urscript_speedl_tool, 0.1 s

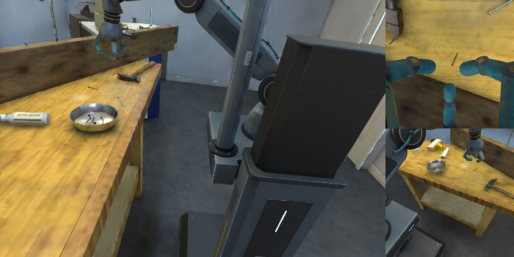R -314 295 965, -14 99 7, -49 -1 -87, 35, tips 0 -29 133, 20 12 133, -20 12 133. Camera 1339, 7 52 85, 99 -12 0

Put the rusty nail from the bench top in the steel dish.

speedl(in_tool([-0.089, 0.086, 0.101, -0.05, -0.10, -0.50]), a=5)
rq_move(208)
set_thumb([0.000, 0.017, 0.001])
set_index([0.000, 0.000, 0.000])
set_middle([0.000, 0.000, 0.000])
